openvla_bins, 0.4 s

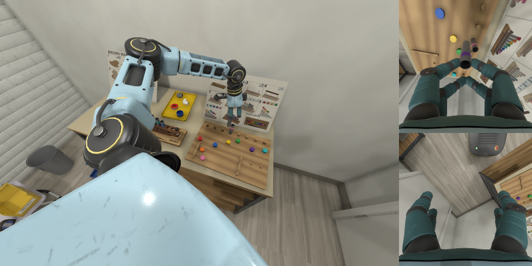R 408 226 146, 0 61 80, -61 -63 48, 112, tips 19 -66 131, 19 66 131, -19 66 131, -19 -66 131. L 176 -87 655, 22 62 75, 19 -78 59, 13, tips 19 15 130, 19 -15 131, -19 -4 127, -19 6 127. Base. Head 52 53. Camera 660, 0 -60 -80

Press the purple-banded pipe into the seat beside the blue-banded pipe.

128 128 128 128 128 128 255 128 128 128 128 128 128 128 128 128 128 128 128 35 119 130 125 136 141 0 128 128 128 128 128 128 128 128 128 128 128 128 128 128 128 128 128
